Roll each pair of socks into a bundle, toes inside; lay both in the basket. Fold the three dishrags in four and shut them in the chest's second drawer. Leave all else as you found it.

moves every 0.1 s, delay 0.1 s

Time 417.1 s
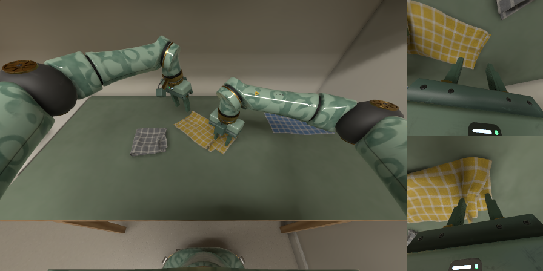C550 R520607336497600503580504441042e585547301 L479589368509599511420501560050e428531306 E500550

R499500499500485501500
R499500498500481501500
R499500498500482500500
R499502499500489500500
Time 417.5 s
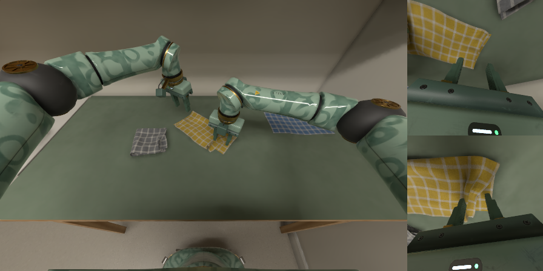C550 R520608336495600502591505459042e586546301 L479589368509599511420501560050e428531306 E500550

R500504500500496500500
R500504499
hold
hold
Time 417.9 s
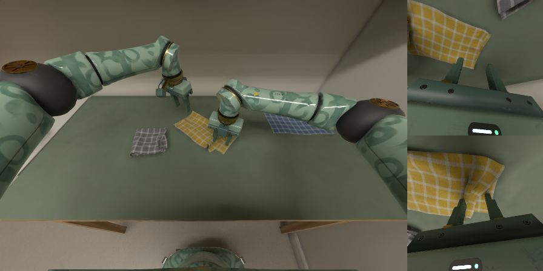C550 R519609336495600501594505465042e585546302 L479589368509599511420501560050e428531306 E500550

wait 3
R501502499
R502503499500501499500
R501503499
R501503499
hold
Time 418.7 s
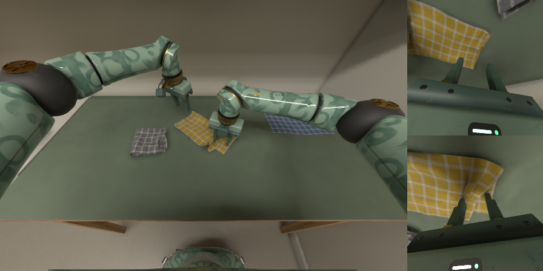C550 R520609336496600502593505465042e585547302 L479589368509599511420501560050e428531306 E500550

R500501499 L500499499
R500502499
R500503500
R500503500
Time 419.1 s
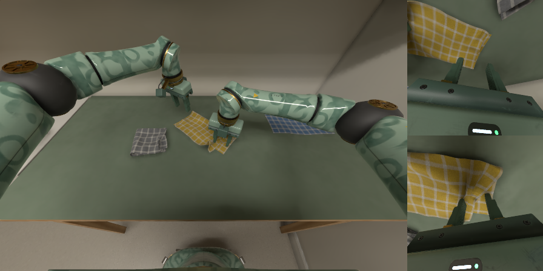C550 R520610336496600502593504464042e585547302 L479589368509599511420501560050e428531306 E500550

hold
R500503500500503500500
R500503501500507500500
R501503502500510500500
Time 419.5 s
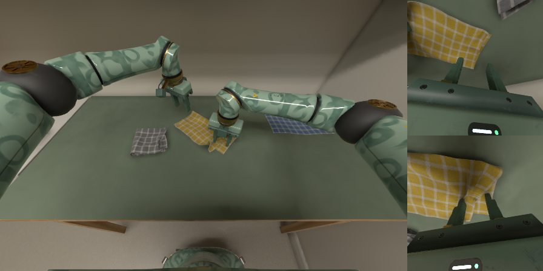C550 R520610336496600502593504463042e585547302 L479589368509599511420501560050e428531306 E500550

R501503502500510500500
R501503502500510500500
R501503501500510500500
R501503501500510501500
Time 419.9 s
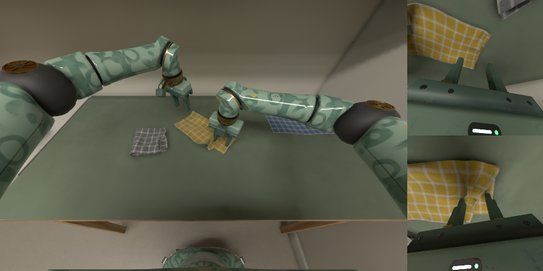C550 R520610337497600502587504451042e585548302 L479589368509599511420501560050e428531306 E500550

R501503501500510501496
R501503501
R500503500500503500500
hold
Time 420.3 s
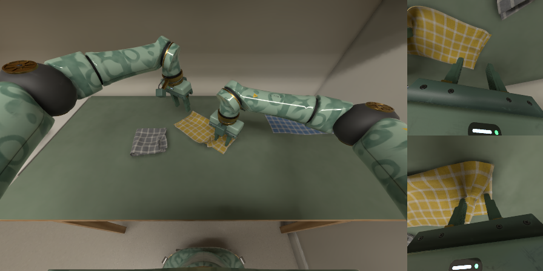C550 R520610338497600503581504441038e585548302 L479589368509599511420501560050e428531306 E500550

R499503500500500500495
hold
R498503501500500501496
hold
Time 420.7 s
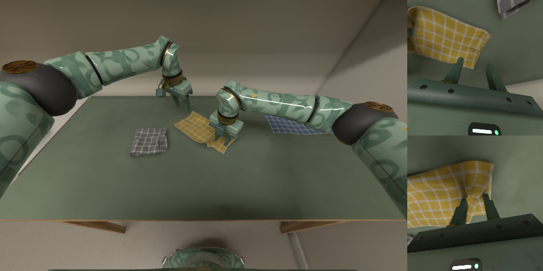C550 R520610338498600502580503440034e584548302 L479589368509599511420501560050e428531306 E500550

R497503502500500501495
hold
R497503502501500500496
R497502502
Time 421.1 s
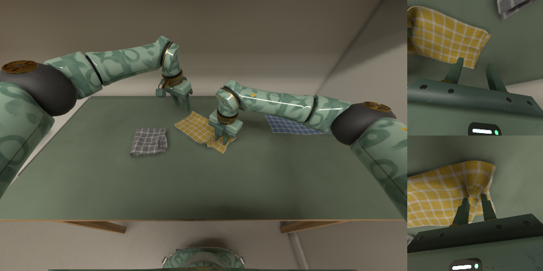C550 R520610338497600502580503440026e584549302 L479589368509599511420501560050e428531306 E500550

R497503502500500500496
R497503502
R498503501500500501496
R497503501
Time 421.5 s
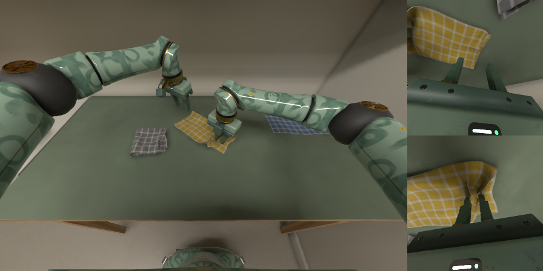C550 R519610339497600502580503440018e583548302 L479589368509599511420501560050e428531306 E500550

R498503501500500500497
R498503501
R498503501500500500497
R497503502
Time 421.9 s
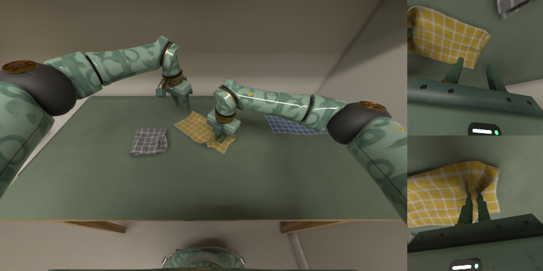C550 R518610339497600502580504440012e582549302 L479589368509599511420501560050e428531306 E500550

R497503502500500500497
hold
R498503501
R497503501
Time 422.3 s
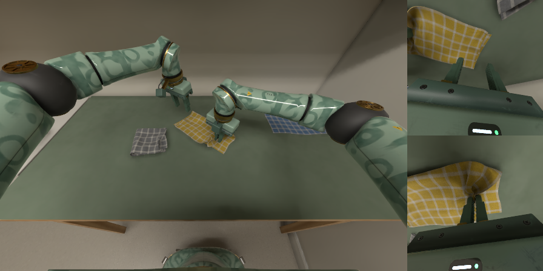C550 R517610340497600502580504440006e581548303 L479589368509599511420501560050e428531306 E500550

R497503501
R497503501
R498502501
hold
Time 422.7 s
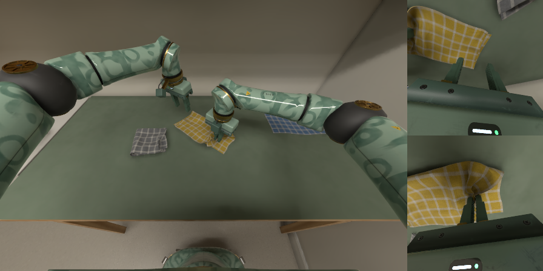C550 R517610341497600502580504440006e580548303 L479589368509599511420501560050e428531306 E500550

R499503501500500500490
hold
R499503500
hold
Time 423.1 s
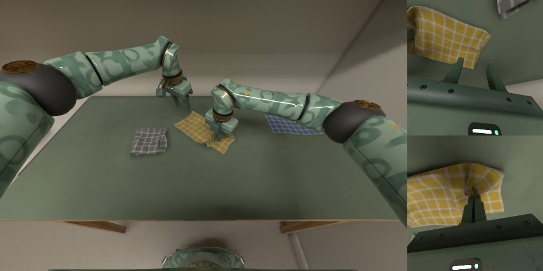C550 R516610341497600503580504440003e580548303 L479589368509599511420501560050e428531306 E500550

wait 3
R498500500498499499500
R498497500497499498500
R500495500498499498500
R504495498500500499510
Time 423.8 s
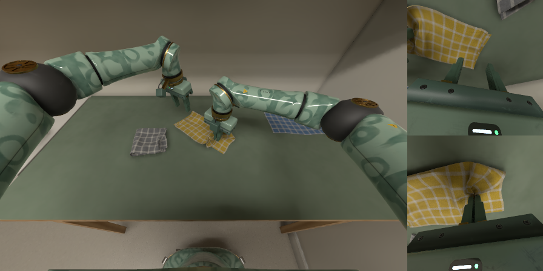C550 R516609341499600500581501441002e578547303 L479589368509599511420501560050e428530306 E500550

R506496497500500500508
R505498497500500500507
R505499497
R505499496500500500512
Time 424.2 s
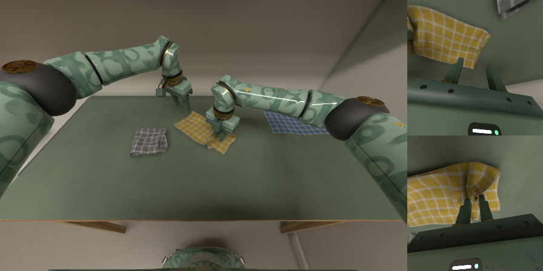C550 R518608340499600500581501441020e580546303 L479589368509599511420501560050e428530306 E500550

R505499495
R505499495500500500510
R505500496
R504499497500500500503
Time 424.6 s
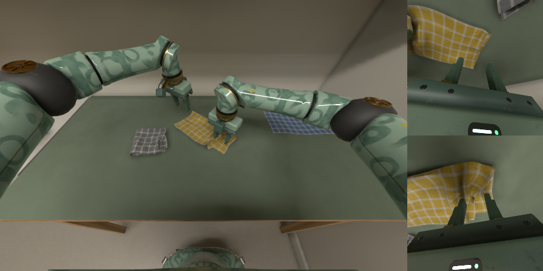C550 R520608338499600500581501441040e582546303 L479589368509599511420501560050e428531306 E500550

R502494497
R500489498500500500504
R499486498
R499486498500500499503
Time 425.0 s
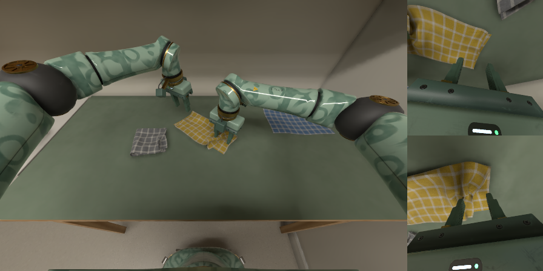C550 R521605337499600500581501441047e584545302 L479589368509599511420501560050e428531306 E500550

R499487499
R498488499
R499492499
hold
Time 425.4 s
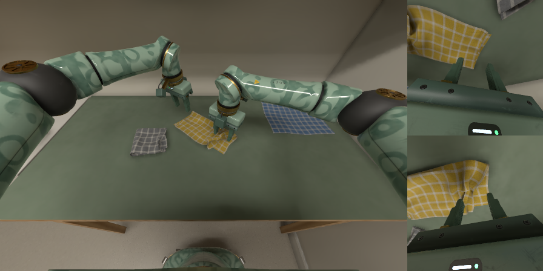C550 R520600337500600500581500441050e584542303 L479589368509599511420501560050e428531306 E500550

R500499499
hold
R498500499
R488502499500497500500
R478505499500494500497
R472507498500492500500
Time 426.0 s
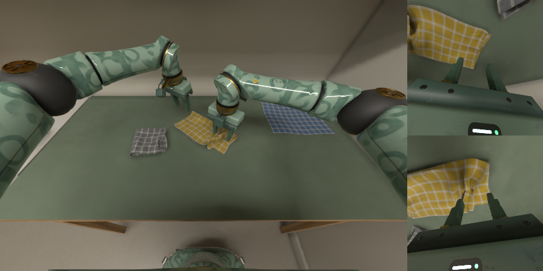C550 R518600337500600500581500442050e582542303 L479589368509599511420501560050e428531306 E500550

R472508498500492501500
R473507498500492501500
R474507498500493500500
R483508498500495500500
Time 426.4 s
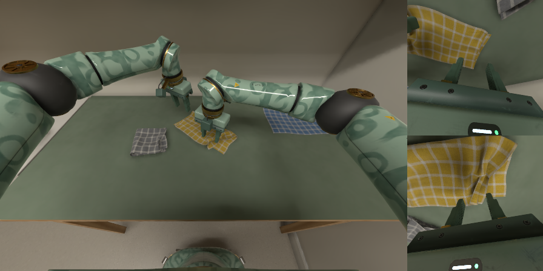C550 R507603337500600500588500452047e572543305 L479589368509599511420501560050e428531306 E500550

R493509499500498500497
R500509500
R501509500
hold
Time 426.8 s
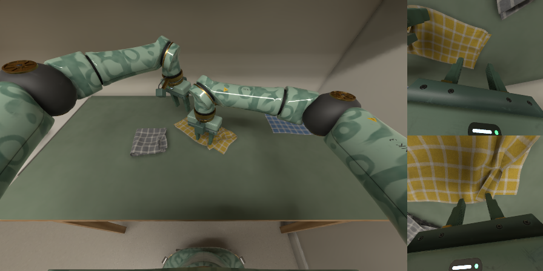C550 R502607336500600499590500456044e567545306 L479589368509599511420501560050e428531306 E500550

hold
hold
hold
R500500499
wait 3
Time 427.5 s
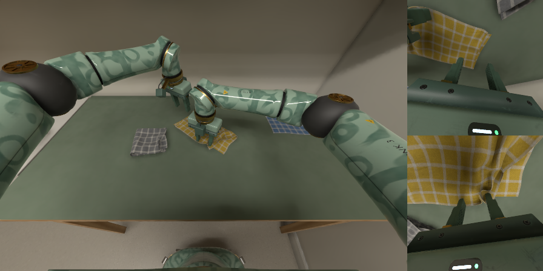C550 R503609336500600499590500456044e567546305 L479589368509599511420501560050e428531306 E500550

hold
R500500500
R500501500
hold
R500501499
R500501499
R500502499
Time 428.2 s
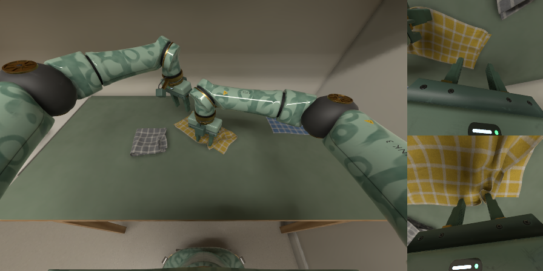C550 R503609336500600499590500455044e567546305 L479589368509599511420501560050e428531306 E500550

hold
R500502499500500500507
R501502499
R502501499500500500505
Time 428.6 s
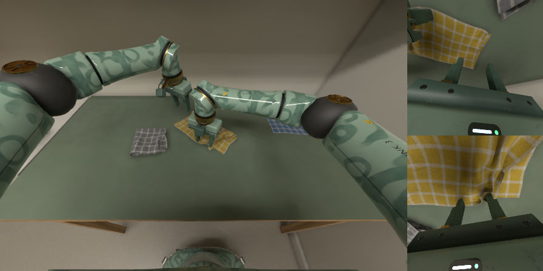C550 R503610336500600499590500456051e567547305 L479589368509599511420501560050e428531306 E500550

R503501499
R504501499500500500506
R505501498
R505501498500500501506
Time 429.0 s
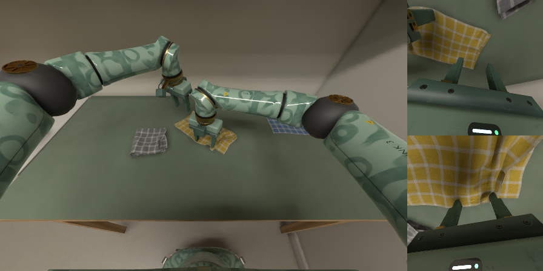C550 R503610336500600499590500456061e568547305 L479590368509599511420501560050e428531306 E500550

R504501499
R504501499500500500506
R505502499
R505502498500501500506
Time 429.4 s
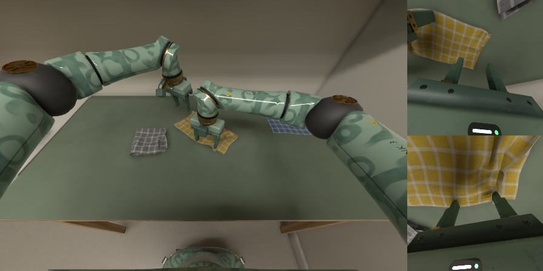C550 R505610336500600500590500456073e570547305 L479589368509599511420501560050e428531306 E500550

R505501498
R504501498500500500506
R504501498
R504501498500500500506
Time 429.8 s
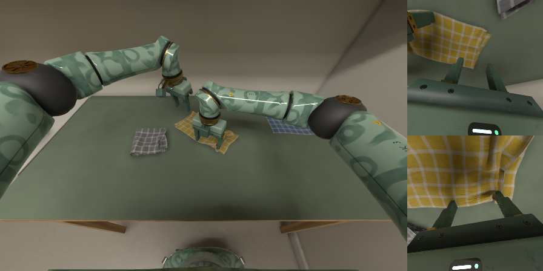C550 R506610335500600500589500455084e571547305 L479589368509599511420501560050e428531306 E500550

R504501499
R504501499500500501506
R505501499
R505502498500500500506
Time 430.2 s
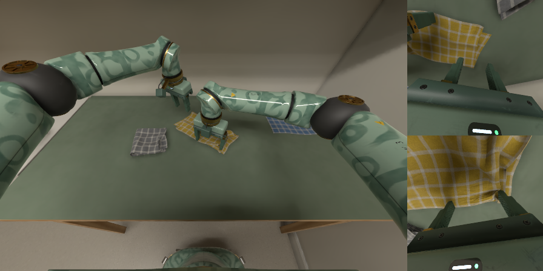C550 R508610335500600500590500455095e573547305 L479589368509599511420501560050e428531306 E500550

R504502498
R504501498
hold
R502501499
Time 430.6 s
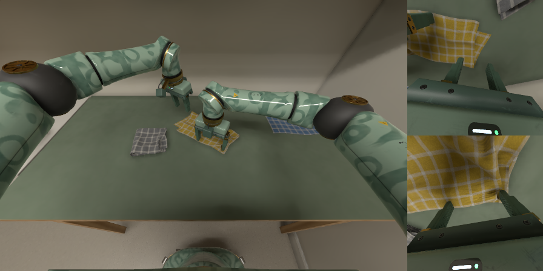C550 R509610335500600500590500456101e574547304 L479589368509599511420501560050e428531306 E500550

hold
hold
hold
R501496499
R501491499
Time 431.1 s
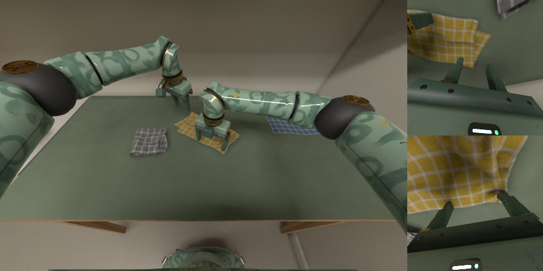C550 R510610335500600500590500456101e574547304 L479589368509599511420501560050e428531306 E500550

R501487500
R501485500500501500489
R505481502500505500500
R510477506500509500484
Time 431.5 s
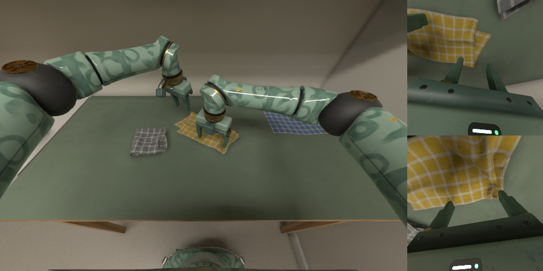C550 R510605335500600500589500454090e575544305 L479589368509599511420501560050e428531306 E500550

R513475507500512500500
R512476507500511500500
R507484504500507500500
hold
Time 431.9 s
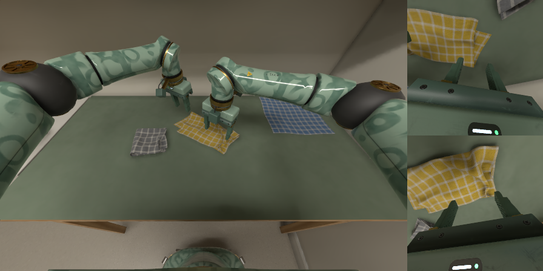C550 R515595338500600500581500441080e579539304 L479589368509599511420501560050e428531306 E500550

hold
R500500500
R501501499500500500474 L500501498500500500485
R505506493 L500508492498500502500
R509511487500500500460 L500517486496500503470
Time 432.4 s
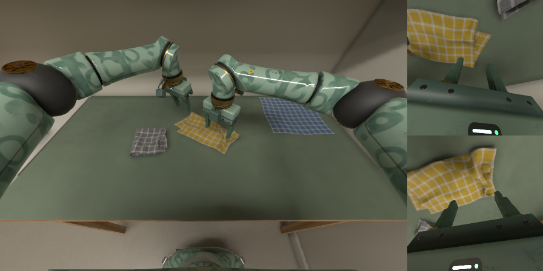C550 R515595338500600500580500440066e579538304 L479590368509599511420501560037e428531306 E500550

R511514483500500500475 L502522482495500504500
R511515483500500500467 L501523481495500504487
R511515483 L501522481495500504500
R511514484 L500521483495500504500
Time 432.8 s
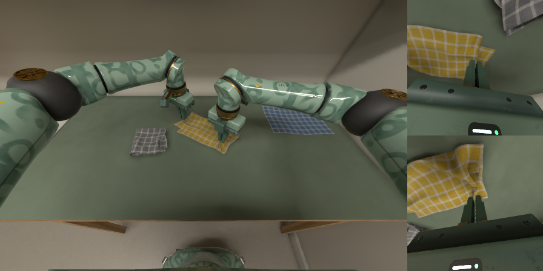C550 R520601331500600500580500440005e585542302 L479599361503600504420500560004e428534306 E500550

R507513490 L501516489
R502512496 L500512495
R500512499 L499510499
R500511500 L499509500
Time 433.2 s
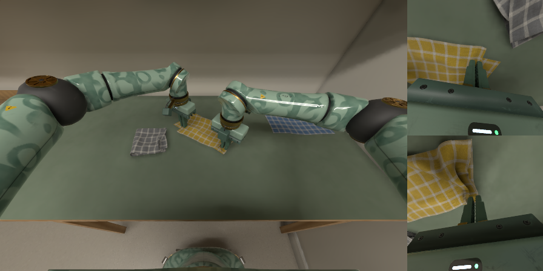C550 R522606328500600500580500440005e589545301 L479606357500600500420500559004e429537306 E500550

R500506500 L501505500
hold
L500500499
hold
R500500499
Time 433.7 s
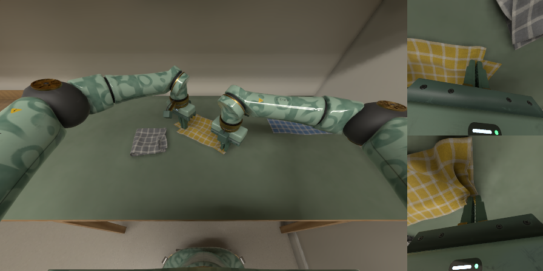C550 R522609328500600500580500440005e589547300 L480608357500600500420500560004e429539306 E500550

R500501499 L500500500
R500502499
R500502500 L500501499
R500502500500500500497 L500502499
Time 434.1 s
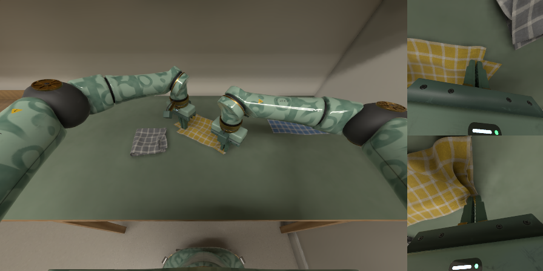C550 R522610328500600500580500440005e588547300 L480608357500600500420500560004e429539306 E500550

R500502499
R500502499500500500507
hold
R500503499 L500501500
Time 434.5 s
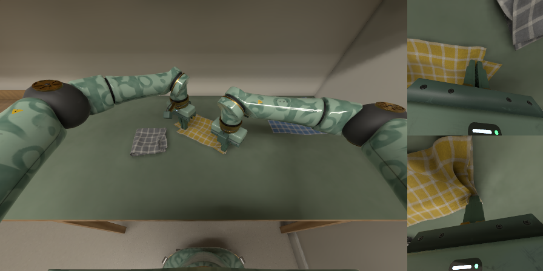C550 R522610328500600500580500440004e588548300 L480609357500600501420500560004e429539306 E500550

R500502500 L499502501
L497501503
L496501505
L496502506
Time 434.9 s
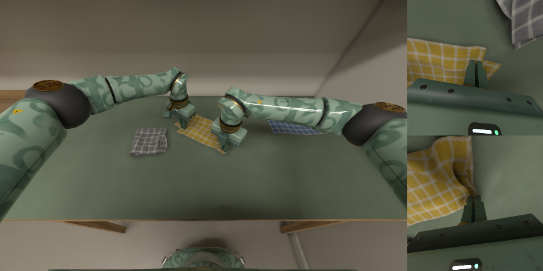C550 R522610328500600500580500440004e588548301 L479609358500600500420500560003e429539306 E500550

L497502505
L497501505
L496501506
L496502506
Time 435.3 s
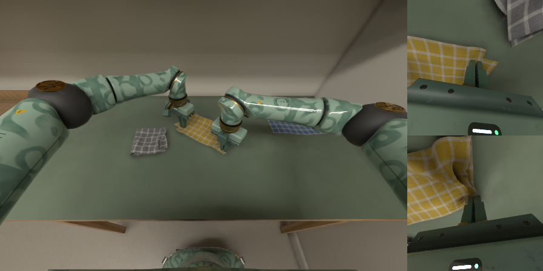C550 R522610328500600500580500440004e588548301 L478609360500600500420500560003e430539306 E500550

L496502506
L496501506
L496501506
L496502506
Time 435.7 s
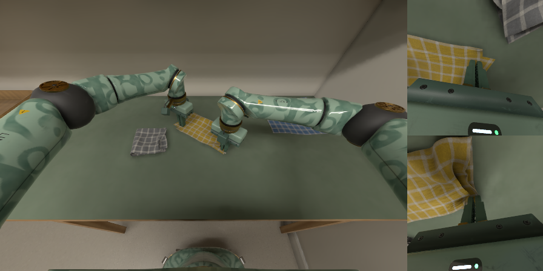C550 R522610328500600500580500441004e588548301 L477609362500600500420500560003e432540306 E500550

L496501506
L496501506
L496502506
L496501506
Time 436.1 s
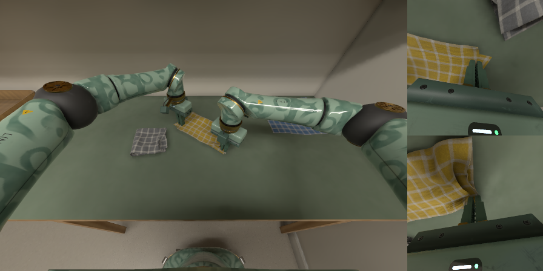C550 R522610328500600500580500441004e588548301 L476609364500600500420500560003e433540307 E500550

L495501506
L495502506
L496501506
L496501506
